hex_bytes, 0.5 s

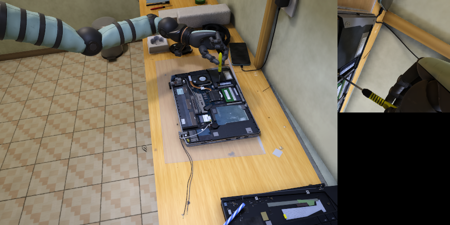R 133 489 688, 31 18 -93, 95 2 32, 4, tips 14 36 124, 21 55 125, 5 54 125, -12 43 56, -28 40 51. Base. Camera 610, -6 73 69, 100 8 0

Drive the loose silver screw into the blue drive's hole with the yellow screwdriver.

7B38168107548147EEFFF800800800800800800800800800800800800800800800800800800
